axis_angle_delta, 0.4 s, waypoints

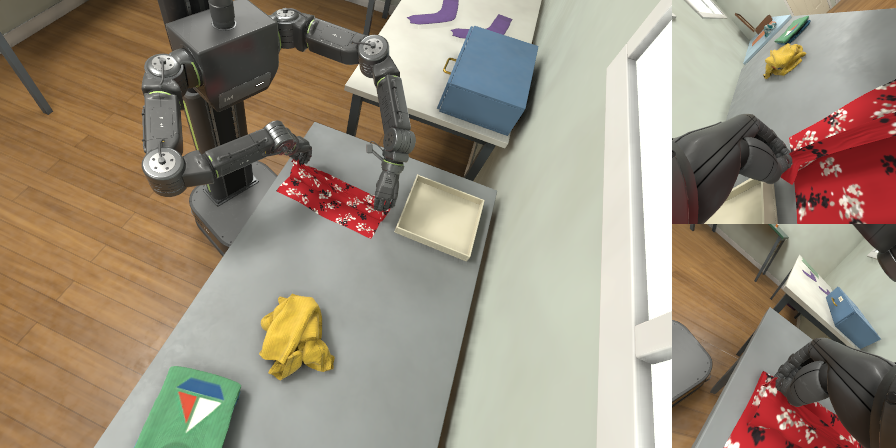R 369 7 867, 0 0 -100, -19 98 0, 0, tips 13 42 101, 18 48 106, 4 47 105, -11 43 103, -23 43 92. L 658 86 867, 0 0 -100, -57 82 0, 0, tips 13 -41 100, 14 -52 105, 4 -47 104, -10 -44 102, -24 -45 92. Base. Camera 1002 -534 1797, -34 43 -84, 68 73 10

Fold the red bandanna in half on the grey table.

right position: 1.2 -3.2 -4.4; rotation: 0.81 0.33 -0.49 0.1; thumb: 0.4 2.3 -1.5; index: -0.2 -2.1 -1.0; middle: 0.0 -0.9 -0.4; ring: 0.1 -0.1 0.0; little: 0.0 0.1 0.0
left position: 1.3 -3.2 -4.4; rotation: 0.12 -0.32 0.94 0.1; thumb: 0.5 -2.2 -1.3; index: 0.3 2.0 -0.8; middle: 0.0 0.8 -0.4; ring: 0.0 0.0 0.0; little: 0.1 0.0 0.0
base: 0.0 0.0 0.0
